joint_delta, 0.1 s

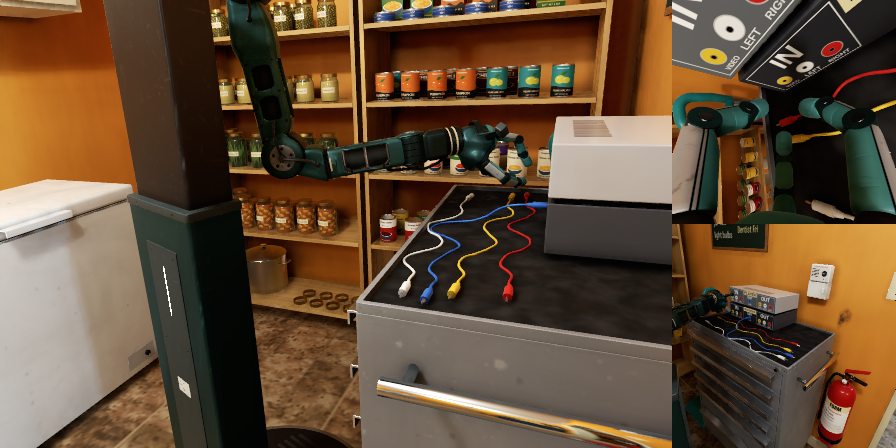R joints 46 1 96 85 -8 95, 472 -367 1032, 65 -53 -55, -44 33 -83, 36, tips 0 -26 152, 23 13 152, -23 13 152. Torso joints 806. Base. Camera -536 -844 1272, 66 69 -30, 71 -70 -5

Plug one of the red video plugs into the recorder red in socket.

R500553385749401258501t500500500i500500500m500500500 T507 B500500500
